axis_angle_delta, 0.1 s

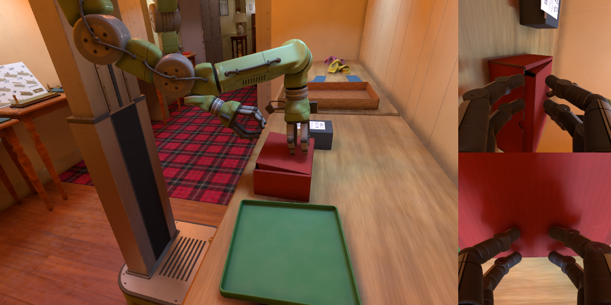R 546 -2 111, 10 0 -99, 3 100 0, 36, tips 18 -26 147, 18 26 147, -18 26 147, -18 -26 147. L 405 93 120, 89 1 -46, 46 1 89, 25, tips 18 21 147, 18 -20 147, -18 -20 147, -18 20 147. Base. Camera 570 -697 466, -30 83 -47, 95 30 -8

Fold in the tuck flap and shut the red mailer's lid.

right position: -0.2 0.0 -1.1; rotation: -0.79 0.42 0.45 0.3; gripper: 4.0; thumb: 0.0 0.0 0.0; index: 0.0 0.5 0.2; middle: 0.0 0.0 0.0; ring: 0.0 0.0 0.0
left position: -0.2 4.0 -0.4; rotation: 0.07 -0.87 0.48 6.2; gripper: 2.5; thumb: 0.0 0.0 0.0; index: 0.0 -0.1 0.0; middle: 0.0 -0.1 0.0; ring: 0.0 0.0 0.0
base: 0.0 0.0 0.0
